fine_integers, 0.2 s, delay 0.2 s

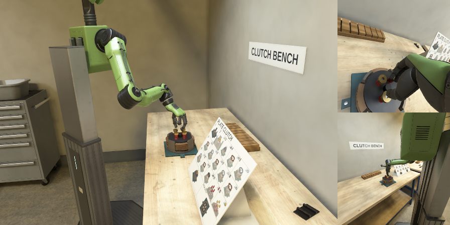R 280 -410 134, 0 2 -100, 14 -99 -2, 27, tips 15 26 125, 24 67 125, 6 68 126, -10 41 66. Base. Camera -658 -1280 646, 67 67 -32, 70 -71 -5
27999,-41033,13405,-31120,-2150,-35,2668,1505,2598,12475,2352,6749,12546,636,6783,12551,-996,4068,6581,0,0,0

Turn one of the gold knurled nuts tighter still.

27786,-38709,13547,-30478,-4517,-57,2665,1491,2611,12475,2354,6743,12548,642,6802,12537,-998,4067,6591,-15,-4,-1
